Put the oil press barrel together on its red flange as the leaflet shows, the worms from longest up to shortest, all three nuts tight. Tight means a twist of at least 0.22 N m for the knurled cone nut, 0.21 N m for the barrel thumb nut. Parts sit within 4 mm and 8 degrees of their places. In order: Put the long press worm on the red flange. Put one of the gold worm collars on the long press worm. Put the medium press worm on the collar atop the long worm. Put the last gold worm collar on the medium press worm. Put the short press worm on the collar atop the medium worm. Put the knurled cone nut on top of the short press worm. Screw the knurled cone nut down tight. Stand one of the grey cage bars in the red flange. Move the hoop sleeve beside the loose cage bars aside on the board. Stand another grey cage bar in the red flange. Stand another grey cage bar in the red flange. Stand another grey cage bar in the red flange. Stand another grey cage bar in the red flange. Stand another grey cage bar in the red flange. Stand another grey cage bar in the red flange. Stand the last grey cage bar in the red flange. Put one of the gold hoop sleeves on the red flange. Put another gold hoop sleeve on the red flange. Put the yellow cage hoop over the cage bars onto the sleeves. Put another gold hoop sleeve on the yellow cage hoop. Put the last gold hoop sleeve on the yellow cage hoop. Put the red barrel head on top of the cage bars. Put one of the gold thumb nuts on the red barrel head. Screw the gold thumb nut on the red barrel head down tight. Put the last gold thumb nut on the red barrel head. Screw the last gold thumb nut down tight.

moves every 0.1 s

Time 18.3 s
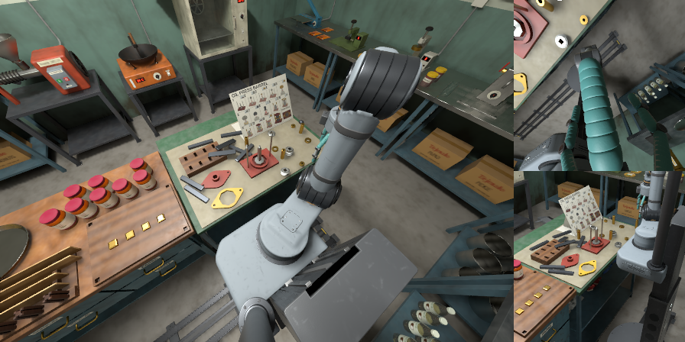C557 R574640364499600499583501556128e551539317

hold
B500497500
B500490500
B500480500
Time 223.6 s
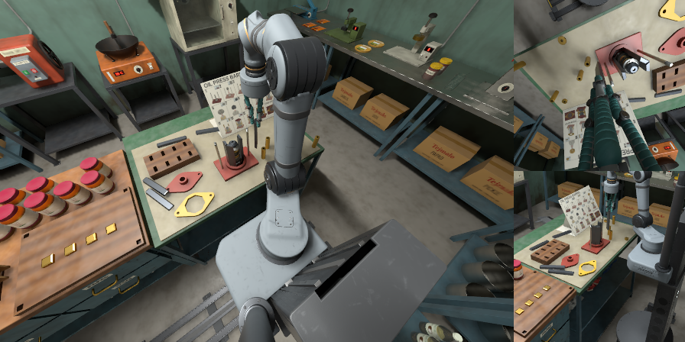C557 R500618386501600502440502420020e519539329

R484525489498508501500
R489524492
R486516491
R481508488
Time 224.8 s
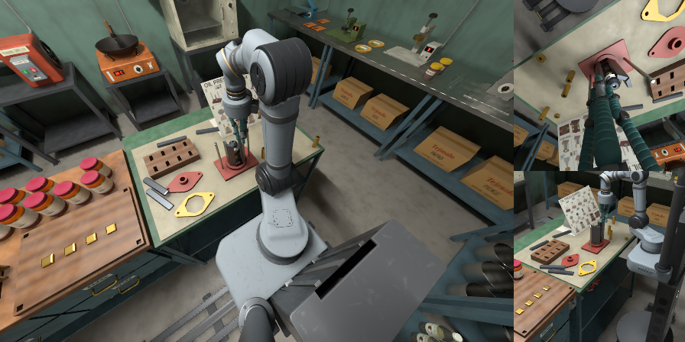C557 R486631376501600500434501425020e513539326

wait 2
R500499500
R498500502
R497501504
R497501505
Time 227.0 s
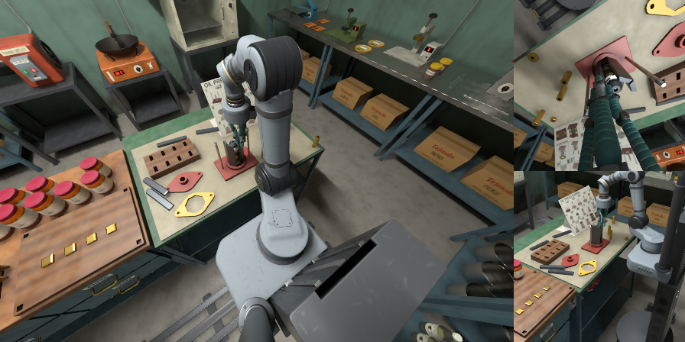C557 R484639379501600500434501425020e509540331

R500501500
R500501500
hold
R500499500
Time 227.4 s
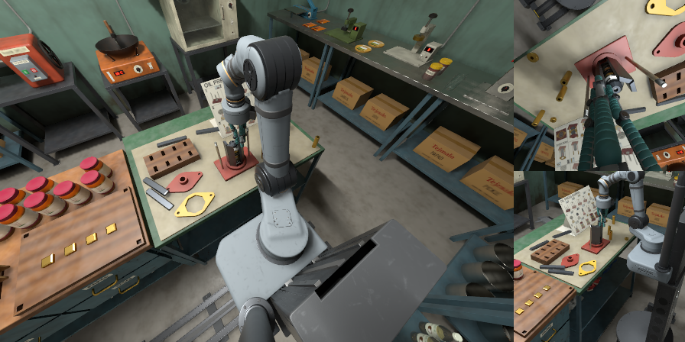C557 R484639379501600500434501425020e509540332

hold
hold
hold
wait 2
R500500500500500500515
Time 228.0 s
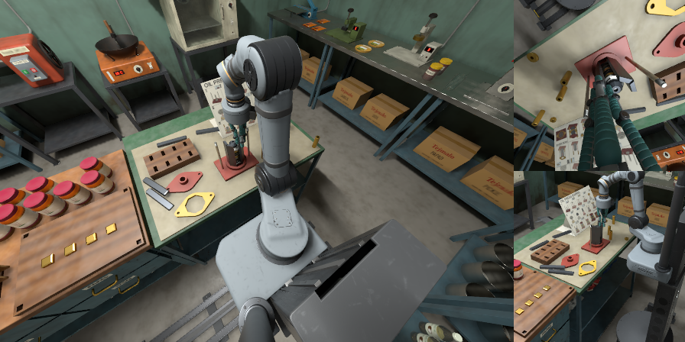C557 R484639379501600500434501425020e509540331

R500500500500500501507
hold
R500500500500500500500
hold
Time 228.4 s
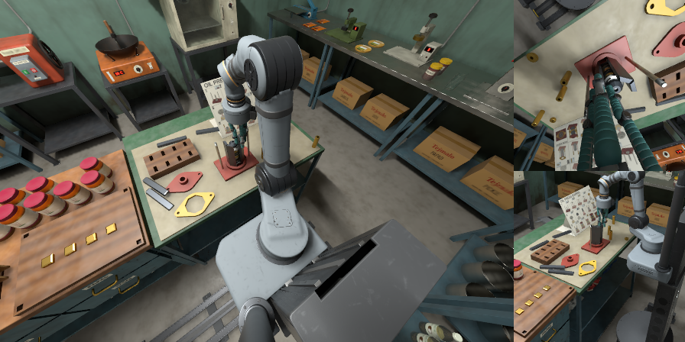C557 R484639379500600500434501425027e509540332

hold
R500496500
R500489500
R500482497500499500500
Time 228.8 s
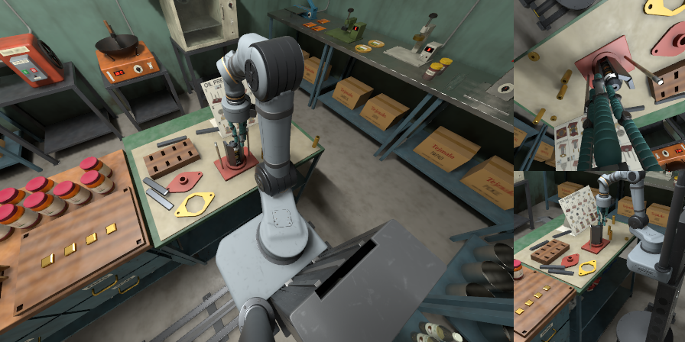C557 R484637379500600501434501425027e510540331

R502478491500497500500
R502482480500491500504
R503498463499478500500
R496513454499468499506
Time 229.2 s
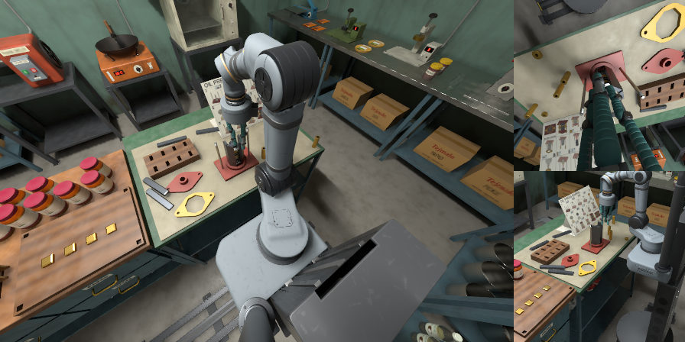C557 R485632367500600501454501411032e514538321

R481520457499464499500
R464521465499464500504
R453520473499466500500
R448519478499467500504
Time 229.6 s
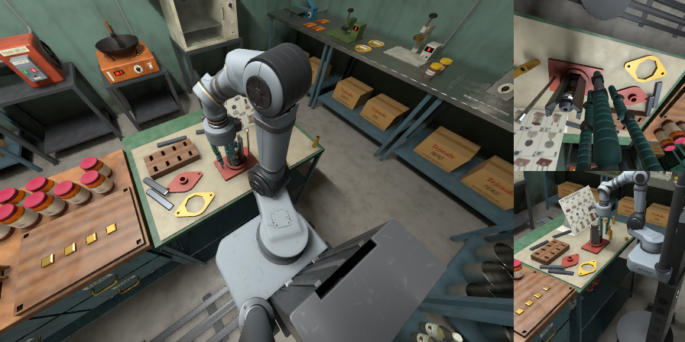C557 R470641353501600501505501400039e511538318

R446519480499468500500
R446519481500468501503
R445518481500468501500
R445518481500468501504
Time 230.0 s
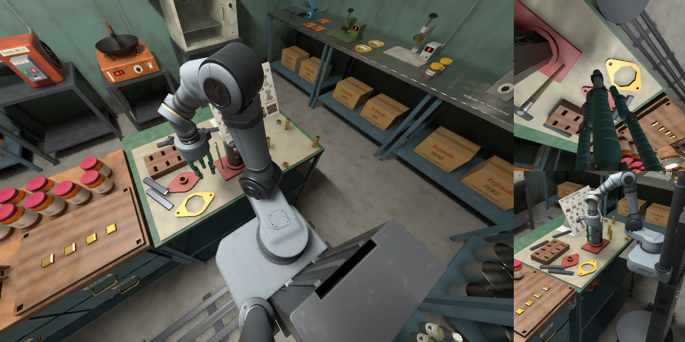C557 R447649344501600501551500414046e492540322

R445519481500468501500
R445519481499468501504
R445518482499469501500
R446518482500469502503
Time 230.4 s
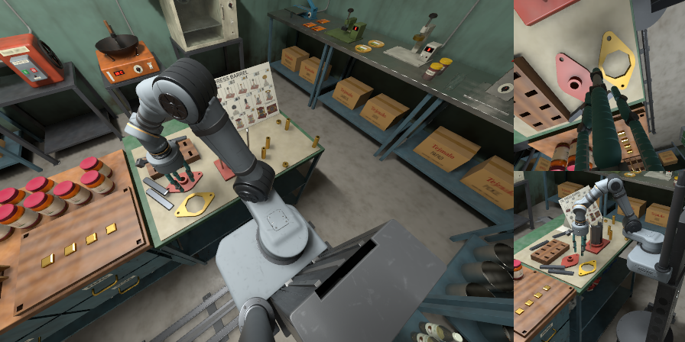C557 R424657336501600500585499447053e470546322

R446519481500467502500
R448519482500468501503
R455518486500471501500
R465515490500478502500
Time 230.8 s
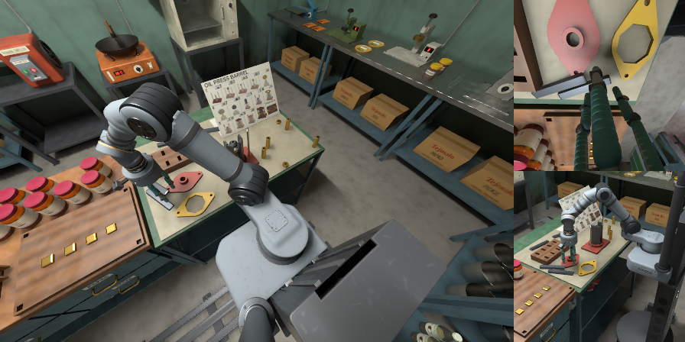C557 R404665328501600500600499490058e452555319

R478512494500489502500
R488509497
R494505499
hold
